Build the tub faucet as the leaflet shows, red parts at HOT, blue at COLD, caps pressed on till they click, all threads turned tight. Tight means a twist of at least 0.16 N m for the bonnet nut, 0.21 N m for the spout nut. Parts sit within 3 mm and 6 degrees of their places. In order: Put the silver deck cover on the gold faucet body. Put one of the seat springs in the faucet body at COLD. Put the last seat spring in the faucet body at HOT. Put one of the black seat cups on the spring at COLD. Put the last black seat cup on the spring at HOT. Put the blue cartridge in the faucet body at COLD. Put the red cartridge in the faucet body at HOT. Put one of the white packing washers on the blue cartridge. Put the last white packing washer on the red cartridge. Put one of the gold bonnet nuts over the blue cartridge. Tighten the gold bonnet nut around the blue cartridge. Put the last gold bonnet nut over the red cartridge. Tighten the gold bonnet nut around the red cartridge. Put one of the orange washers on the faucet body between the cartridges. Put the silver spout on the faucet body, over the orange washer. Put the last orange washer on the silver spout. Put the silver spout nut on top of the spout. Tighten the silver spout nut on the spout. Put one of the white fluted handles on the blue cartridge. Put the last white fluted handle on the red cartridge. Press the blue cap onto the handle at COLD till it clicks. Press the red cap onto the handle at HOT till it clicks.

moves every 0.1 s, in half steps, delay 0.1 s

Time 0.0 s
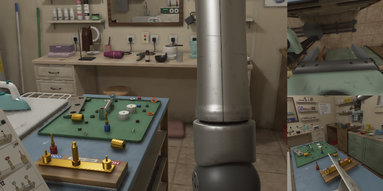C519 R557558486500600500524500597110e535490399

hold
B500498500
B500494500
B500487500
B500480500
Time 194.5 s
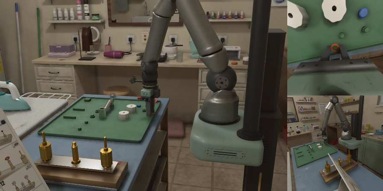C519 R506633580500600500538500592030e534494548

hold
hold
R500502500500500500497
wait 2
R500486500
R498472496
R490466481
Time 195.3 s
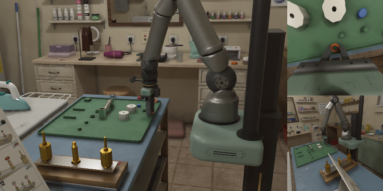C519 R506631580500600500538500592030e535494547

R479468462500498500500
R468472437500494500500
R460474418500490500500
R455476411500486500500
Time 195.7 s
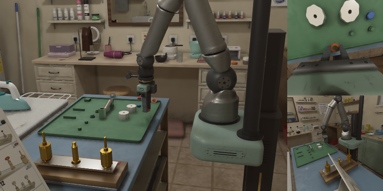C519 R500624569500600500535500594030e541491541

R455478407500482500500
R453480405500480500500
R453480405498480500500
R453480407498480500500
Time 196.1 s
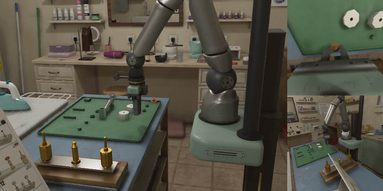C519 R490619548500600501522499598030e544489533

R453480407500480500500
R453480405500480500500
R453480405498480500500
R453480407498480500500
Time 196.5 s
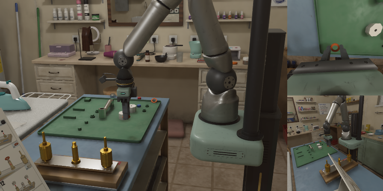C519 R480615528500600500507500600030e543490527

R453482407500480500500e479514462
R453480405500480500500e479516460
R453480405498480500500e475516463
R453480407498482500500e474518465
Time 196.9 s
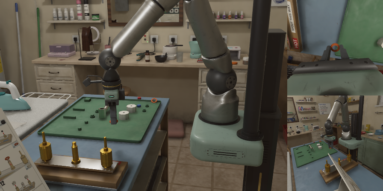C519 R469610507500600500492500600030e539493520

R453480405500480500500
R453480407500480500500
R453480407500480500500
R453482407498482502500
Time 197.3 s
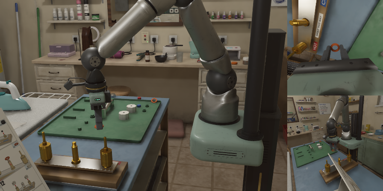C519 R458605484501600501475500597030e530500509

R453482407498482502500
R456486415500486500500
R463490424500492500500
R473496443500496500500
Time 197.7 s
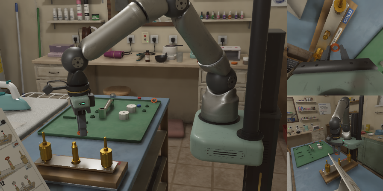C519 R449602466500600501466500594030e525506503

R481500462
R487506475
R492508487
R497504494498500502500
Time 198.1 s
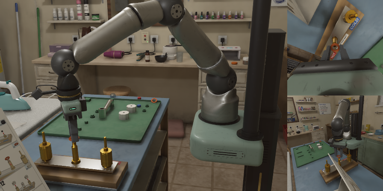C519 R446602459501600501465500594030e520511498

hold
hold
hold
hold
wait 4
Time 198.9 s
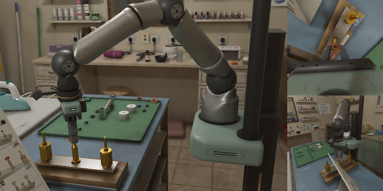C519 R445603458500600500465500594030e520511498

R500516502
R500530502
R500534500
R500528500
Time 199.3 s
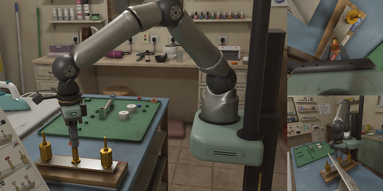C519 R445607458500600500465500594030e519512497

R500526500
R500526500
R500528500
R500528500
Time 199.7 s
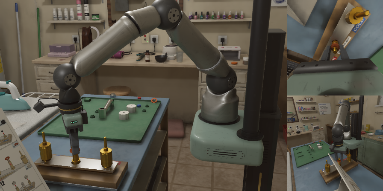C519 R445613458500600500465500594030e518514496

R500526500
R500524500
R500520500
R500516500
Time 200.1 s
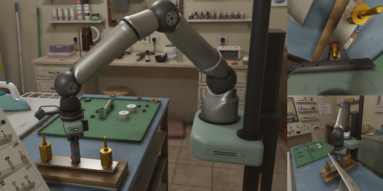C519 R445619458500600500465500594030e516516495

hold
hold
hold
R500500500500500500511
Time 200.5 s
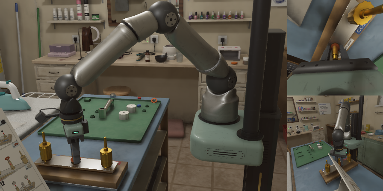C519 R445620458500600500465500594030e516517495

hold
hold
hold
R500490500
R500472500
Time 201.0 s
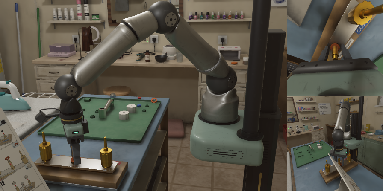C519 R446620458500600500465500594041e516517495

R498450500
R500434500
R500432502
R500444504
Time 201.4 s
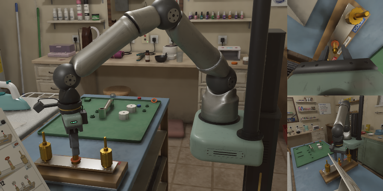C519 R445610458500600500465500593041e518513497

R500464520500498500500e513486509
R501484544500496500500e512482517
R504496568500490500500
R503506592500484500500
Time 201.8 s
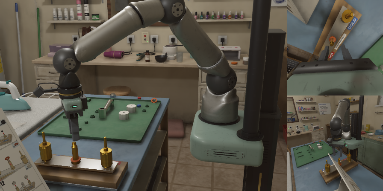C519 R446602463499600500463500593041e522509500

R504512604498476502500
R504514604498472502500
R504516604498470502500
R504518606498470502500
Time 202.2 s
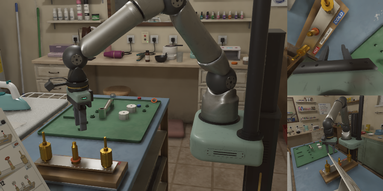C519 R446604485498600499448500586041e523503511

R505516608498470502500
R505516608498470502500
R504516606498470502500
R504516604498470502500
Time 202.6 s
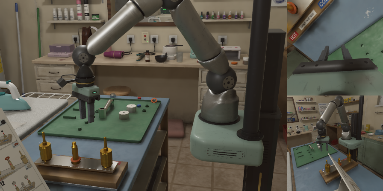C519 R447607508497600496430501571041e524500523

R504516606498470502500
R504516606498470502500
R506516606498470500500
R506518604496470500500e489508548
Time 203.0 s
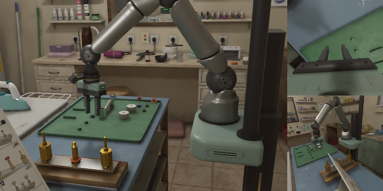C519 R448611532496600494415500553041e524499535

R504518606496470500500
R504516606498470502500
R504516602498474502500
R505514594498480500500
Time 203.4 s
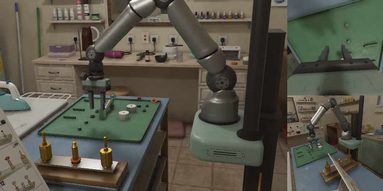C519 R449615555498600491405501533041e521502547

R503512576500486500500
R502508554
R502506534500498500500
R503504522
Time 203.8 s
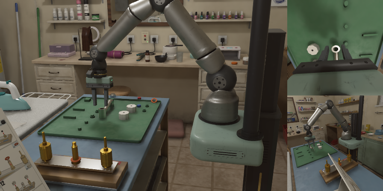C519 R450617572498599490402501522041e520504556

R501502512
R500500504
hold
hold
hold
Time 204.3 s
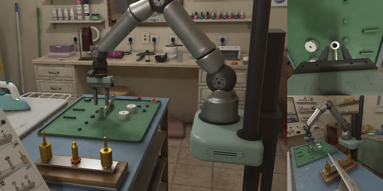C519 R450618575498599490402501522041e519505557

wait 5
R500514500500500500507
R502528498
R502542496
R502546496
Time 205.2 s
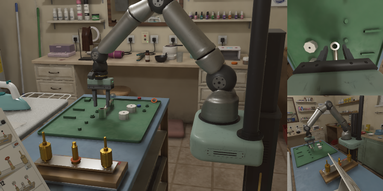C519 R450621575499599490402501522048e518506558

R500538496
R500528496
R500518496
R500512498
